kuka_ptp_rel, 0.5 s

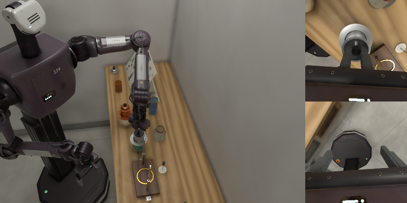R joints -9 5 -25 114 3 -104 23, 364 -91 101, 0 0 -100, 0 -100 0, 110. L joints 98 48 -123 108 -62 -3 -124, 431 232 146, 1 0 -100, 100 -3 1, 18. Torso joints 823. Base. Camera 868 -422 1211, -34 61 -72, 83 55 6

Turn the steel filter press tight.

R: PTP_REL {A1 -0.20, A2 0.09, A3 -0.02, A4 -0.18, A5 0.01, A6 0.43, A7 0.02}
L: PTP_REL {A1 1.22, A2 -0.04, A3 -1.56, A4 0.64, A5 1.13, A6 0.21, A7 -29.62}
L: GRIP(28.7)
SET_torso({t1 2.6})
